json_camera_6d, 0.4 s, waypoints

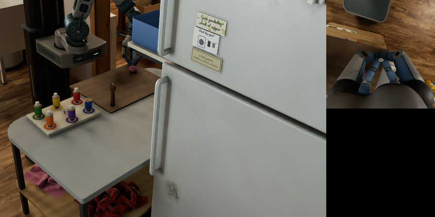R -165 -254 2159, -7 84 54, 96 -9 26, 12, tips 0 -14 158, 15 0 158, 0 16 158, -16 0 158. Camera 988, 7 -84 -54
{"arm": {"position": [-0.165, -0.254, 2.159], "rotation": [-0.266, -0.532, 0.804, 0.962, -0.089, 0.259], "gripper": 0.012, "thumb": [0.000, -0.014, 0.158], "index": [0.015, 0.000, 0.158], "middle": [0.000, 0.016, 0.158], "ring": [-0.016, 0.000, 0.158]}}

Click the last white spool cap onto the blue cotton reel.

{"arm": {"position": [-0.165, -0.257, 2.156], "rotation": [-0.266, -0.532, 0.804, 0.962, -0.089, 0.259], "gripper": 0.000, "thumb": [0.000, -0.006, 0.153], "index": [0.003, 0.000, 0.151], "middle": [0.000, 0.005, 0.151], "ring": [-0.004, 0.000, 0.151]}}
